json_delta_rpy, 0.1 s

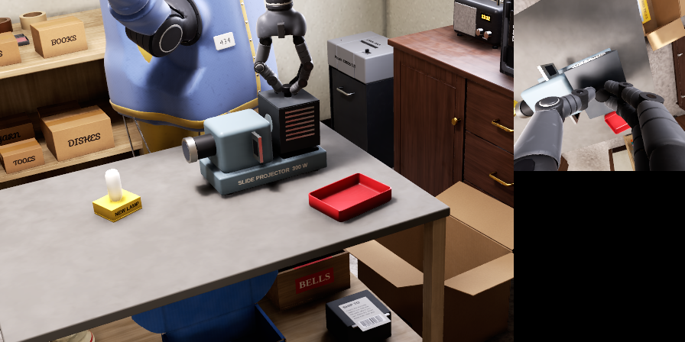R 627 -338 207, 1 0 -100, 76 65 0, 13, tips 0 -17 176, 15 18 177, -15 20 178. Camera 1771 -1643 824, -63 65 -43, 74 66 -8

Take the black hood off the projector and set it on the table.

{"arm": {"position": {"x": -0.4, "y": -0.1, "z": 2.9}, "grip": 0.00, "thumb": {"thumb_x": 0.0, "thumb_y": 3.0, "thumb_z": -2.0}, "index": {"index_x": 0.0, "index_y": -2.2, "index_z": -1.0}, "middle": {"middle_x": 0.0, "middle_y": -3.8, "middle_z": -2.7}}}
